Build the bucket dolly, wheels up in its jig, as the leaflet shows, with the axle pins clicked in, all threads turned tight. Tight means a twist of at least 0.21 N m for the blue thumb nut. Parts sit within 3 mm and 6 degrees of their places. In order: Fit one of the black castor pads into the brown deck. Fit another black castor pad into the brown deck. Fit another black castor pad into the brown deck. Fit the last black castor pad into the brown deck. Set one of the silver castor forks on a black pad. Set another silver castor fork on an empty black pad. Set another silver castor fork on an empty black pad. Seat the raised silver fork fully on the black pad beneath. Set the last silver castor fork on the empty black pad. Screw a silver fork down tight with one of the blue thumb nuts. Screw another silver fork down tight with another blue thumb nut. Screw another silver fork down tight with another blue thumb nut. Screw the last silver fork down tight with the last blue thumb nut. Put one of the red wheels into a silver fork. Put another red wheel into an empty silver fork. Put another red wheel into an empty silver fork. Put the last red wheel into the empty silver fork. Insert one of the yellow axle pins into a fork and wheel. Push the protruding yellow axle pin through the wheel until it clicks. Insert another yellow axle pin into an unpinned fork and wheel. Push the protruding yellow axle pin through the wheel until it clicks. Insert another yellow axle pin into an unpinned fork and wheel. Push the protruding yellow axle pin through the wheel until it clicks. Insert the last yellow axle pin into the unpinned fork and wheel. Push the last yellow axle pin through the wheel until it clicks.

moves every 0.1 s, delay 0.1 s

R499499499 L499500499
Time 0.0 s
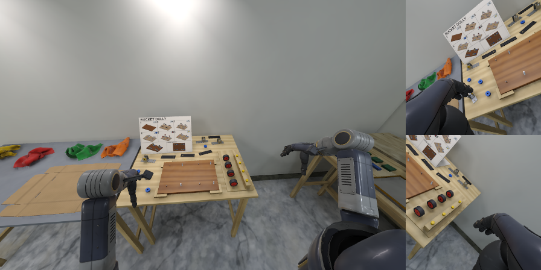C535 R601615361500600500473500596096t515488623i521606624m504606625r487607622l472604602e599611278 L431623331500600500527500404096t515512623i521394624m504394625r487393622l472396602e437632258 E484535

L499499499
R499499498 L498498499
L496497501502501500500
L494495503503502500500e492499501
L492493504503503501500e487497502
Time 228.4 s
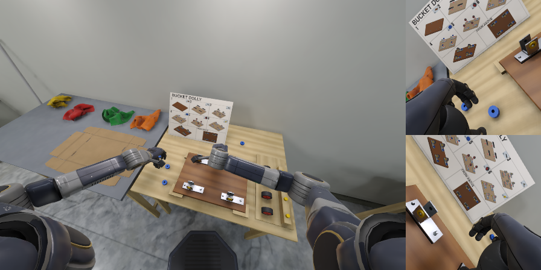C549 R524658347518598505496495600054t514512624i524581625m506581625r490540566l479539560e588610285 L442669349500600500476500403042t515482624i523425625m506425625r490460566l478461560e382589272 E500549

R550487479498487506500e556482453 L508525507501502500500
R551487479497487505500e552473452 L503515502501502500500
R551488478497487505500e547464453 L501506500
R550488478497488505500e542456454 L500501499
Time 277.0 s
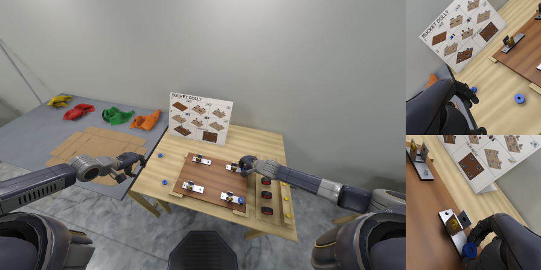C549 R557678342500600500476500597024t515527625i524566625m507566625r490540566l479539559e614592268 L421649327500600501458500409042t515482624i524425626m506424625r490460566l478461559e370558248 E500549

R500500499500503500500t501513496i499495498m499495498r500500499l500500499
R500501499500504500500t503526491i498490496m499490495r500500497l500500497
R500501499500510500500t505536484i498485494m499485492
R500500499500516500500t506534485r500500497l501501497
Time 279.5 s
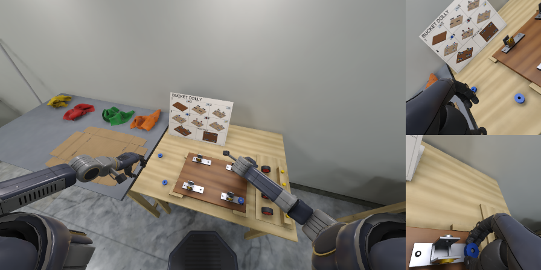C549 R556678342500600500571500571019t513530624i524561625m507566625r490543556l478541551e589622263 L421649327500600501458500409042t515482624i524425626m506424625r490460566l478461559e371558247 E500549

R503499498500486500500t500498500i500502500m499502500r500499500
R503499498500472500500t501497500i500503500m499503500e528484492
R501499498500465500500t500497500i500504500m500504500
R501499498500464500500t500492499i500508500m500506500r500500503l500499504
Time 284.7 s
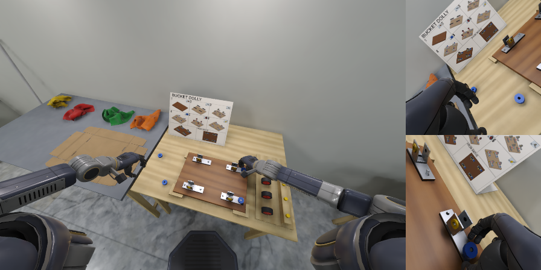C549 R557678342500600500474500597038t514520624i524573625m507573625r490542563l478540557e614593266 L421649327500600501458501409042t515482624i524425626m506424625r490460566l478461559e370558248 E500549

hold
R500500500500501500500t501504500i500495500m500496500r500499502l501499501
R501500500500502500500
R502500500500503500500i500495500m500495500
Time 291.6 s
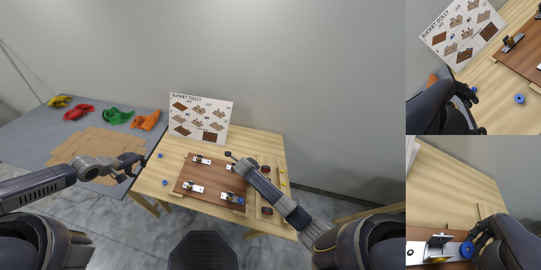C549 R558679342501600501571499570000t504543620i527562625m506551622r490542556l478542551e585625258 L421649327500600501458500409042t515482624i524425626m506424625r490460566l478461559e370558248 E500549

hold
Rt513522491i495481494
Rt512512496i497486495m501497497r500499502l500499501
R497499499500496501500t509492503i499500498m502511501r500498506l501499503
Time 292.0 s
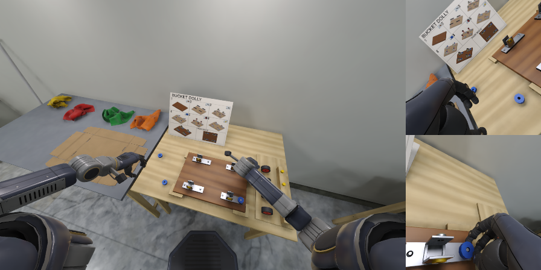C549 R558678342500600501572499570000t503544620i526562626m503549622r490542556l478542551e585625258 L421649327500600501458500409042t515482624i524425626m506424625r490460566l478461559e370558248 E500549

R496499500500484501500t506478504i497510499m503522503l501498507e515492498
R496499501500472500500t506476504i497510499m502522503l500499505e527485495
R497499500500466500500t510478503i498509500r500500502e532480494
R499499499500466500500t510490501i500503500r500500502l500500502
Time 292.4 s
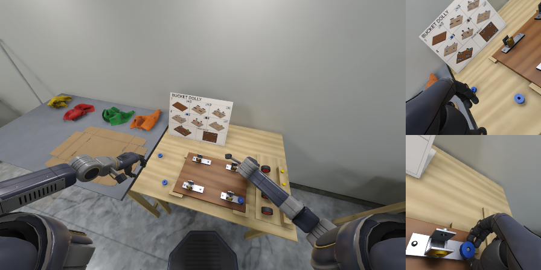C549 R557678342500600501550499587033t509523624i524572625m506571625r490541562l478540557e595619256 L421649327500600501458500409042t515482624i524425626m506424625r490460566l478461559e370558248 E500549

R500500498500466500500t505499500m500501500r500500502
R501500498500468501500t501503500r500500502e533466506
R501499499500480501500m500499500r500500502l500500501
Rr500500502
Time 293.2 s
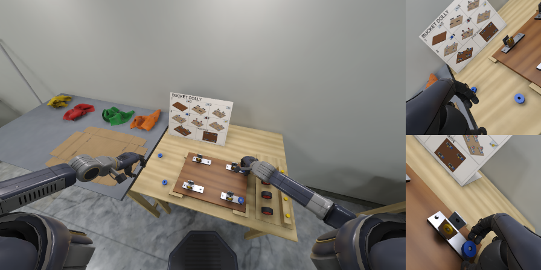C549 R557678342500600500502500600037t515520624i524573625m506573625r490540566l478540559e607607257 L421649327500600501458500409042t515482624i524425626m506424625r490460566l478461559e371558248 E500549

R500500500t500504500i500497500m500497500
R500501501500502500500i500496500m500496500
R499501501500503500500t500504500i500496500m500496500
R499500500500503500500t500504500i500496500m500496500
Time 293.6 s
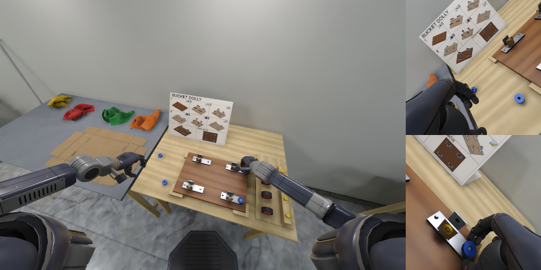C549 R557678342500600500504500600030t515524624i524570625m506569625r490540566l479539560e606608257 L421649327500600501458500409042t515482624i524425626m506424625r490460566l478461559e370558248 E500549

R499500500500503500500t500504500i500496500m500496500
R500500499500504500500t500504500i500496500m500496500
R500500499500504500500t500499500i500496500m500496500
R500500499501503500500t500501500i499500500m500500501
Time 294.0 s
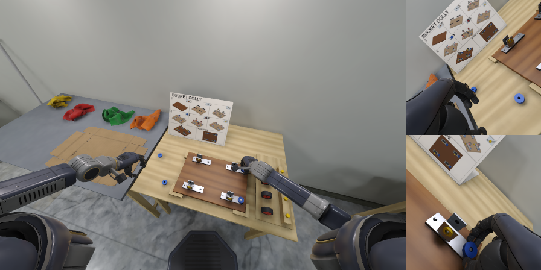C549 R557679343500600500510500600024t515526624i524566625m506565625r490540566l479539560e605610257 L421649327500600501458500409042t515482624i524425626m506424625r490460566l478461559e370558248 E500549

R501500499500504500500t501513497i499495499m500495498r500500499l500501499
R501500499500510500500t503527491i498489496m499489495r500500497l500500497
R500500499500515500500t504534486i498483494m499484492l501500497
R501499499500517500500r500500497l501500497
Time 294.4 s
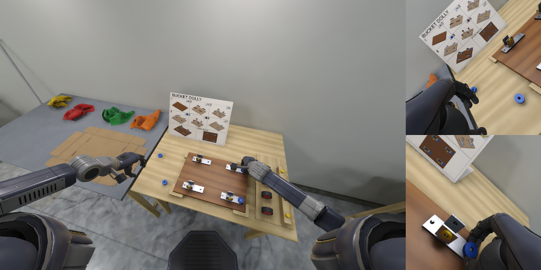C549 R557679342500600500523500597019t514530624i524564625m506564625r490540564l479539557e600615256 L421649327500600501458501409042t515482624i524425626m506424625r490460566l478461559e370558248 E500549

R501499499500517500500t506533486i498484494m500483492r500500497l501501497
R501499500500518500500m500483493r500500497
R501499500500518500500r500500497l500500498e483511505
R502499499500517500500t510532486r500500497l500500498
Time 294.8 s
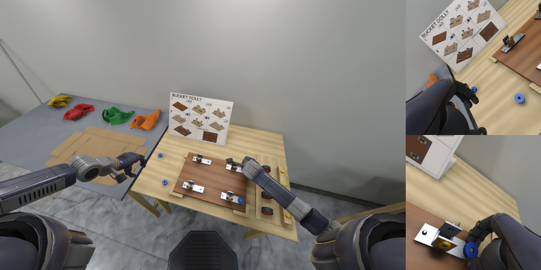C549 R556679343499600500548500588018t509530623i525562624m507565625r490540560l479540554e593621256 L421649327500600501457500409042t515482624i524425626m506424625r490460566l478461559e371558248 E500549

R502499499500518500500
R502499499500518499500t514532486m498482492r500501498l500501498
R502499498500517499500
R501499498500510500500t517532486i496485495r500501498
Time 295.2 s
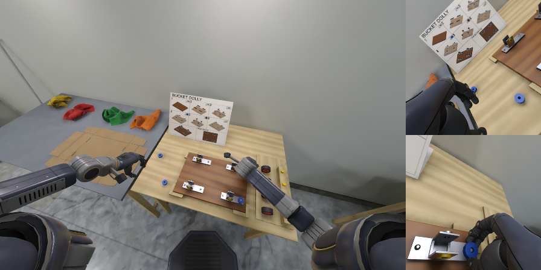C549 R557679342500600501569500573016t507531623i525562624m506563625r490541558l479541552e585625258 L421649327500600501458500409042t515482624i524425626m506424625r490460566l478461559e371558248 E500549

hold
R501499499500501500500t518532486m500484492r499501499l500501499
hold
Rt514525492i497488496m499488495
Rt505509498i499496499m499496499r501500500
Rt500499500i500501500m499501500l500499501
Rt500498500i500502500m500502500
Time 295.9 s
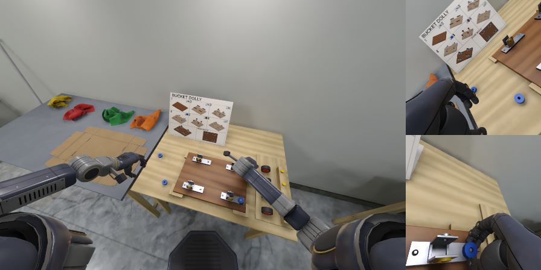C549 R557679343500600501570499571017t507530623i525563625m506563625r490542556l478542551e584625259 L421649327500600501458500409042t515482624i524425626m506424625r490460566l478461559e371558248 E500549

Rt501497500i500503500m500503500
Rt501497500i500504500m500504500
Rt504489500i499511500m500510500r499500503l500500503
Rt505491501i499509500r499499504l501499503
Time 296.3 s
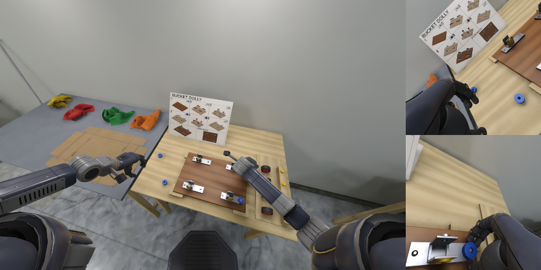C549 R557679343500600501571500571026t508526623i525567625m506567625r491542556l478541552e584625259 L421649327500600501458500409042t515482624i524425626m506424625r490460566l478461559e371558248 E500549

Rt506494501r499499507l501498504
Ri499502500r500499505l501499505
R500498499r500500504 L501500500
R500492499t501500500r500500502l500500502 L502502504500498500500
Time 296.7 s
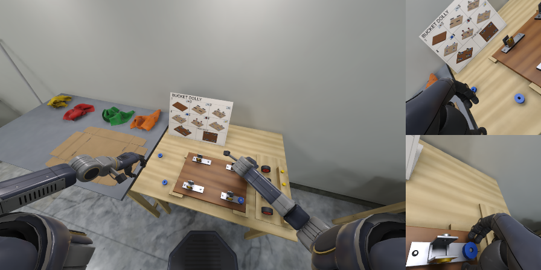C549 R557679343500600500571500571041t514518624i524575625m506575625r490540564l479539558e584625259 L421649327500600501458500409042t515482624i524425626m506424625r490460566l478461559e371559248 E500549

R501485498t501500500r500500502l500500501 L503505510500496500500
R503478497500498500500l500500501e509496501 L504509518500494500500
R505475496500495500500e513493498 L505513525500492500500
R508477494500489500500e517491491 L506518533500489500500
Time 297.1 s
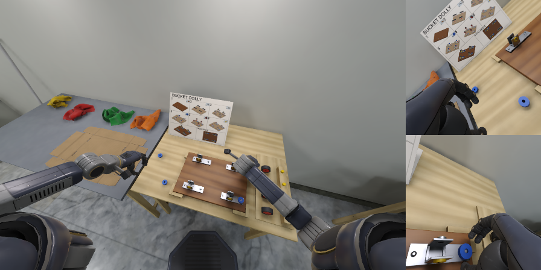C549 R557671342500600501569499572042t515518624i524575625m506575625r490540566l479539559e587623259 L422652333500600500464500407042t515482624i524425626m506424625r490460566l478461559e372569252 E500549

R509482492500483500500e522489485 L507521538500485500500
R510486491500481500500e525487484 L508521540501483501500
R510487491500481500500 L508521541501483501500
R509488491500481500500 L508522542501483500500
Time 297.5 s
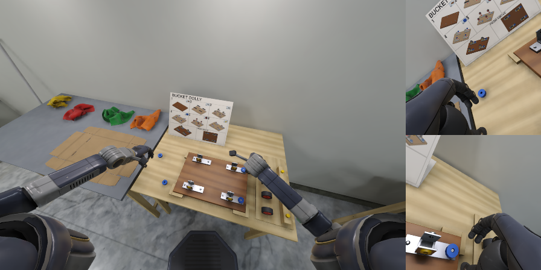C549 R561664339500600501549499587042t515518624i524575625m506575625r490540566l479539560e598618251 L425661350500600500486500401042t515482624i524425626m506424625r490460566l478461559e379588264 E500549

R509489491500481501500 L508522541501484500500e528529534
R509490492500481501500 L507522536501486501500e528522532
R509490492500482500500 L505521529501488501500e526518526
R509490491500482500500 L504519518501491500500e520514517
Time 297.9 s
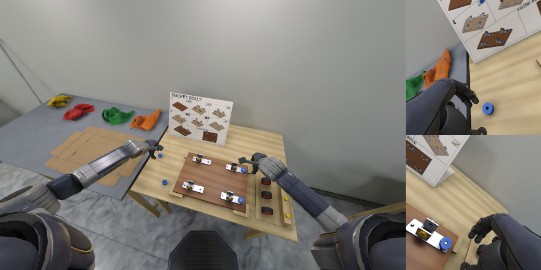C549 R565659335500600501522499597042t515518624i524575625m506575625r490540566l479539560e608608245 L428672367500600500508500400042t515482624i524425626m506424625r490460566l478461559e390598277 E500549

R509490491500481500500 L502515508501495500500
R509490491500481500500 L500508503
R509489491500481500500
R510489491500481501500
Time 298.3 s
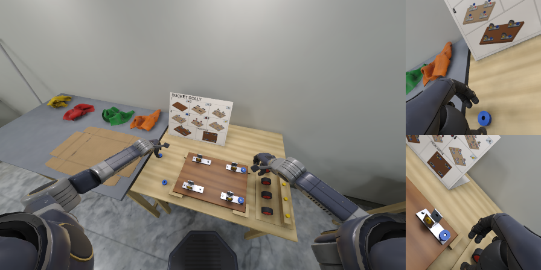C549 R569655332500600501494499600042t515518624i524575625m506575625r490540566l479539560e617593241 L428677371500600500515500401042t515482624i524425626m506424625r490460566l478461559e394601280 E500549

R509490490500482501500e519453501
R510491490500483500500e516451504 L500499499500499500500
R509491491500484500500e511455506
R507492493500488500500
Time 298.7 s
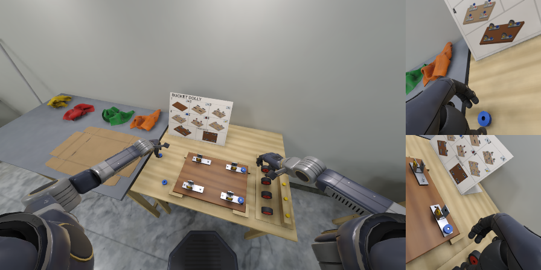C549 R573651328500600501467500594042t515518624i524575625m506575625r490540566l479539560e624573241 L428677371500600500515500401042t515482624i524425626m506424625r490460566l478461559e394601280 E500549

R505494494500492500500
R503496496
hold
hold
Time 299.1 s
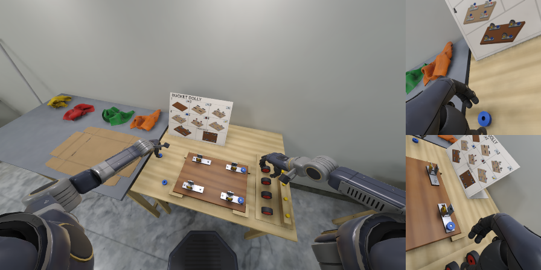C549 R575649326500600501458500591042t515518624i524575625m506575625r490540566l479539560e625567242 L428677371500600500516500401042t515482624i524425626m506424625r490460566l478461559e394601280 E500549

hold
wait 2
R498500498 L499499499
hold
L499500499
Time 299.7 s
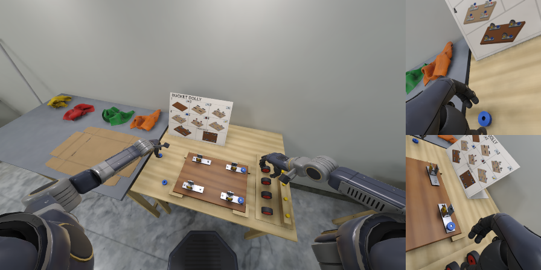C549 R575649326500600500458500591042t515518624i524575625m506575625r490540566l479539560e625567242 L428677371500600500516500401042t515482624i524425626m506424625r490460566l478461559e394601279 E500549

R500499499
hold
L500501499
L500508499
L500515499500501501500
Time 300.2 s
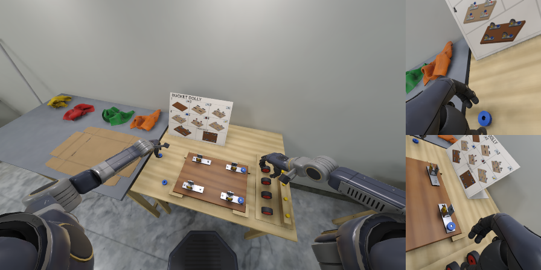C549 R575649326500600500458500591042t515518624i524575625m506575625r490540566l479539560e625567242 L428679371500600500516500401042t515482624i524425626m506424625r490460566l478461559e394602280 E500549

L500516499
L500513499
L500507499
hold
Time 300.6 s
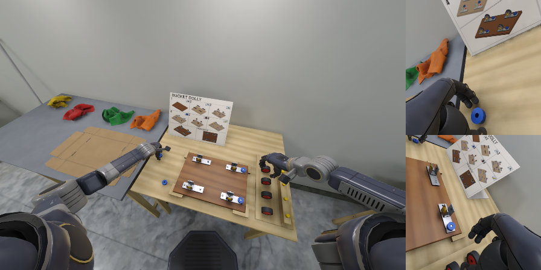C549 R575649326500600500458500591042t515518624i524575625m506575625r490540566l479539560e625567242 L428685371499600500515500401042t515482624i524425626m506424625r490460566l478461559e397604280 E500549

hold
L499500499t500496500i500505500m500504500
L499501499t500495500i500506500
Li500506500m500504500
L500500499t499496500i500506500m500504500
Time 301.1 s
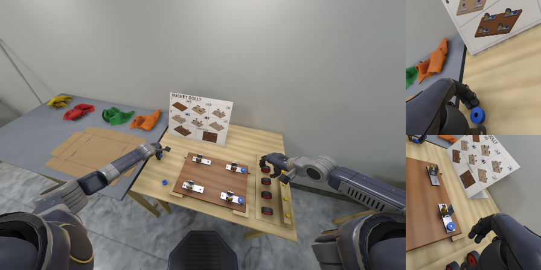C549 R575649326500600500458500591042t515518624i524575625m506575625r490540566l479539560e625567242 L428685371499600500515500401033t516478624i524431626m506428625r490460566l478461559e397604280 E500549

L500500499t499496500i500506500m500504500
L500501499t500496500i500506500m500504500
Lt500496500i500507499m500504500
Lt500501500i500502499m500504500
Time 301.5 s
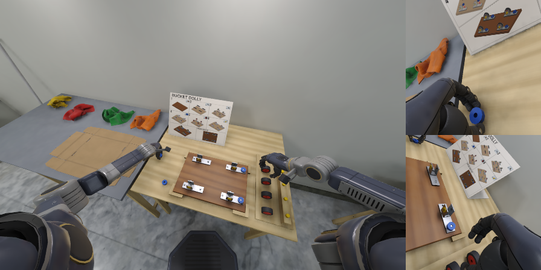C549 R575649326500600500458500591042t515518624i524575625m506575625r490540566l479539560e625567242 L428685371499600500515500401025t515475625i524437626m506433625r490460566l478461559e397605280 E500549

Lm500504500
Lm500504501
L499498499t501499500m500504500
L499493499t501497500m500500499
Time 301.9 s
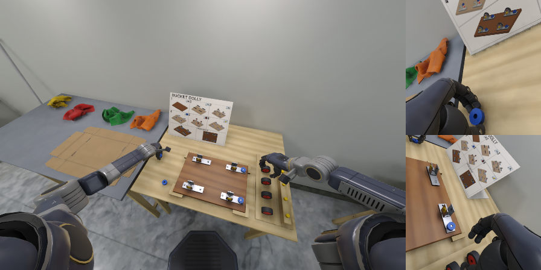C549 R575649326500600500458500591042t515518624i524575625m506575625r490540566l479539560e625567242 L428685371499600500515500401024t515477625i524437625m506438626r490460566l478461559e397605280 E500549

L500486499t501489498i499503499m500503498r500500499l501500499e494493501
L503476498500501500500t501481495i499507498m500507497r500500497l501500497e491489501
L507468497500502500500t501477493i498510497m499510496e490487501
L512461497500503499500t501479494r500500497l501500497e489484502
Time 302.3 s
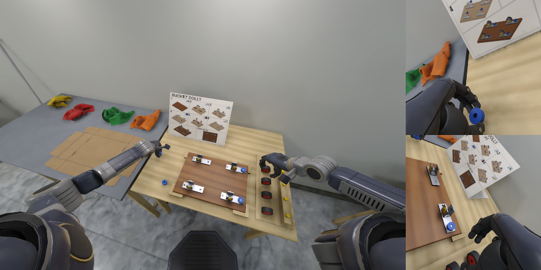C549 R575649326500600500458500591042t515518624i524575625m506575625r490540566l479539560e625567242 L429676370499600500513500401021t515473624i524438625m506437625r490460563l479461557e393601279 E500549

L517456496500504499500i498511497m499512495r500500497e490481505
L522455495500505500500t501482495i499510497m500511496l500500498e493482508
L528459494500506500500t501480494i499511497r500500497l500500498e497484511
L536467493499506500500l500500498e503488515
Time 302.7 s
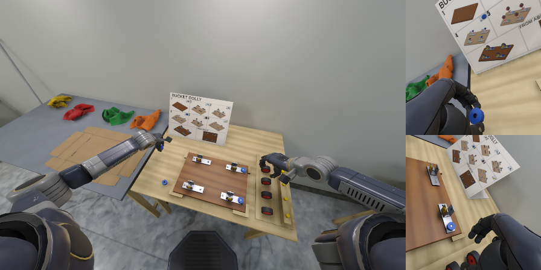C549 R575649326500600500458500591042t515518624i524575625m506575625r490540566l479539560e625567242 L439657369500600501506501400020t515473624i524438625m506438625r490460560l479461554e390593282 E500549

L542475492499506500500i498510497r500499497l500499498e509492518
L547483491500506500500m500511495l500499498e514497520
L549489490500506500500e518500521
L550495490500507499500r500499499l500499499e521502521
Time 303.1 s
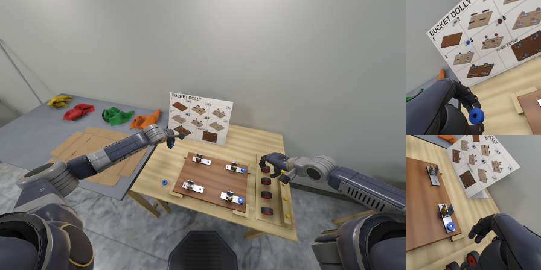C549 R575649326500600500458500591042t515518624i524575625m506575625r490540566l479539560e625567242 L459649365500600500497500400020t514473624i524439625m507437625r490459557l479460552e395591290 E500549

L550498490500507499500t501486497i498507498m499508497e524503521
L549502490500506500500r499499499l500499499e527504521
L549505490500506500500t501485496r499499499e530505520
L548509491500506499500e531506517
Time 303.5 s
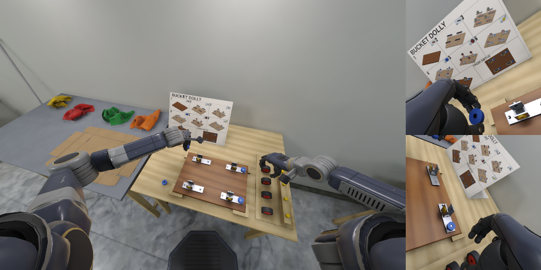C549 R575649326500600500458500591042t515518624i524575625m506575625r490540566l479539560e625567242 L481650361500600500487500401021t514474625i523438625m506438625r490458556l478458551e407593299 E500549

L546514491500506499500e532508514
L541523491500506500500e531511510
L535531493501506500500e529513506
L526535494501505499500t501484495r500499500e524514501
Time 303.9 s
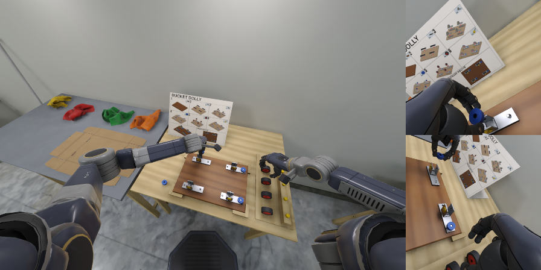C549 R574649326500600500458500591042t515518624i524575625m506575625r490540566l479539560e625567242 L500660358500600500478500402021t514473624i523438625m506438625r490458556l478458551e420597304 E500549

L518534495500504499500t501482495i499509497m500509496e520514498
L510527497t502480494m500510496e514510498
L504519498501501500500t502479493i499510496m500511495
L500510499501501500500
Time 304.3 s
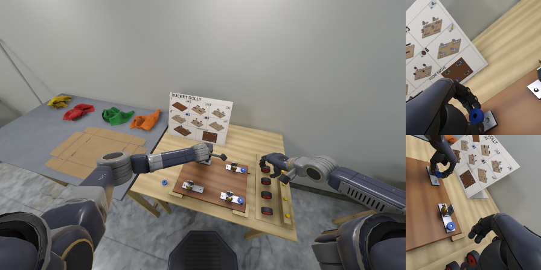C549 R574649326500600500458500591042t515518624i524575625m506575625r490540566l479539560e625567242 L506672357500600500474500403020t514473624i524439625m506438625r490457556l478458551e426602303 E500549

Lt501485496i499506498m499508497
hold
hold
L499500498
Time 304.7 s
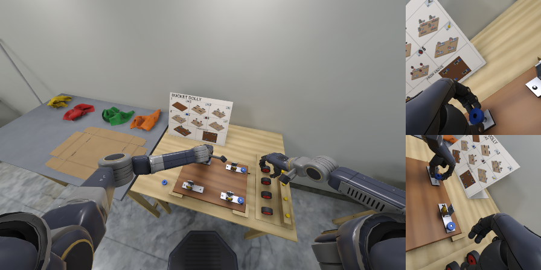C549 R574649326500600500458500591042t515518624i524575625m506575625r490540566l479539560e625567242 L506673357500600500474500404020t514473624i524438625m506438625r490457556l478458551e427602303 E500549

L500502498
L500504498
L499505499
L499506499
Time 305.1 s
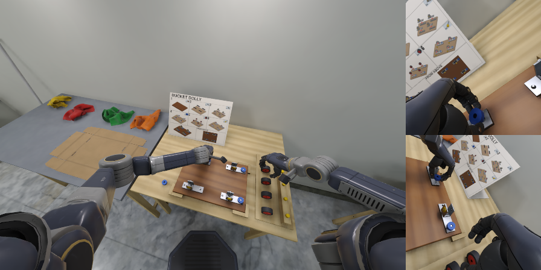C549 R574649326500600500458500591042t515518624i524575625m506575625r490540566l479539560e625567242 L506675357500600500474500404020t514473624i524438625m506438625r490457556l478458551e427603303 E500549

L499507499
L499506499
L499505499i498507497
Lm500509496
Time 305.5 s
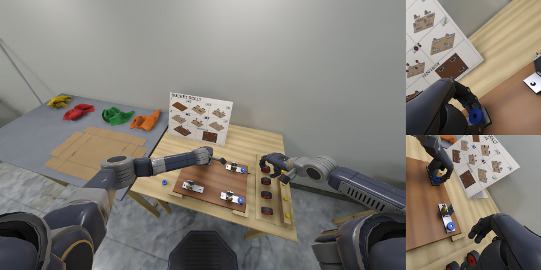C549 R574649326500600500458500591042t515518624i524575625m506575625r490540566l479539560e625567242 L506678357500600500474500404020t514473624i524439625m505438625r490457556l478458551e428604302 E500549

Lt502483496i499507498
Lt502482495i499508498m500509496
hold
Lt501485496i499506498m500507497
L500499499t500495499i500502499m500503499
Lt500501500i500499500m500499500
L500498499t500502500i500498500m500498500
Lt500503500i500497500m500497500
L499500504t500504500i500496500m500496500
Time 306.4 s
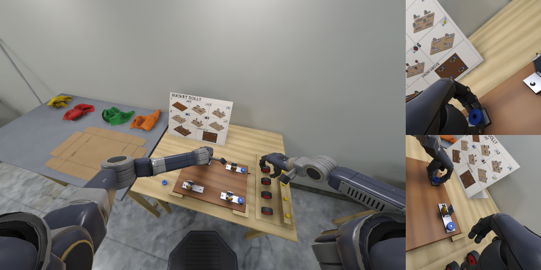C549 R574649326500600500458500591042t515518624i524575625m506575625r490540566l479539560e625567242 L506677357500600500474500404025t514476624i524437625m506435625r490457556l478458551e428604302 E500549

L497502510t501507500i500489500m500489500r500501502l500501504
L492501514t501505500r500502506l500501503
L488500516i500493501r500501504l501502506e498494504
L492500518m501498500l500501503e503493506
